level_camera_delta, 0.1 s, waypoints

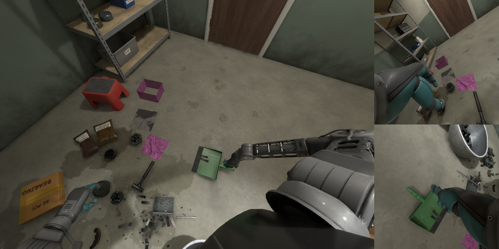R 300 882 198, -4 82 57, -33 53 -78, 0, tips 65 96 80, 23 80 104, 5 84 111, -13 79 106. L -385 601 -22, -9 98 17, -2 17 -98, 22, tips 15 -21 124, 15 -73 125, 6 -44 74, -10 -41 66. Base. Head -38 63. Camera 1154, 0 89 45, 100 0 0

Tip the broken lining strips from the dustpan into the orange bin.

R531565475498504484500i500500500m500500500r500500500 L500500501500500500501t500500501i500500500m500500500r500500499 B500500501 E504500
